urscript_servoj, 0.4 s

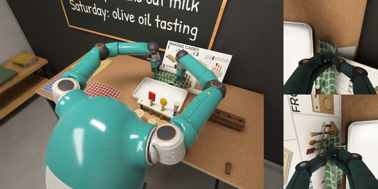R joints 107 41 -76 70 74 -74 -127, 688 -91 105, 39 0 -92, -92 -5 -39, 0, tips 0 -6 144, 12 1 145, -12 2 146. L joints 108 42 -78 72 -106 73 59, 682 88 106, 40 0 -92, 92 3 39, 0, tips 0 9 145, 12 -4 146, -12 -3 146. Torso joints 419. Base. Camera -202 -295 828, 61 35 -71, 50 -87 0
servoj([1.8685, 0.7231, -1.3327, 1.2286, 1.2856, -1.2843, -2.2242]) # right
rq_move(255) # right
set_thumb([0.000, -0.006, 0.144]) # right
set_index([0.012, 0.001, 0.145]) # right
set_middle([-0.012, 0.002, 0.146]) # right
servoj([1.8837, 0.7307, -1.3585, 1.2603, -1.8471, 1.2795, 1.0276]) # left
rq_move(255) # left
set_thumb([0.000, 0.009, 0.145]) # left
set_index([0.012, -0.004, 0.146]) # left
set_middle([-0.012, -0.003, 0.146]) # left
set_torso([0.419])
set_base([0.000, 0.000, 0.0000])

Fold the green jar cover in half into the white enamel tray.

servoj([1.8482, 0.7579, -1.3319, 1.3285, 1.2792, -1.3042, -2.1575]) # right
set_thumb([0.000, 0.019, 0.128]) # right
set_index([0.012, -0.017, 0.134]) # right
set_middle([-0.012, -0.019, 0.134]) # right
servoj([1.8671, 0.7635, -1.3626, 1.3563, -1.8520, 1.2969, 1.0862]) # left
set_thumb([0.000, -0.018, 0.128]) # left
set_index([0.012, 0.017, 0.134]) # left
set_middle([-0.012, 0.019, 0.134]) # left
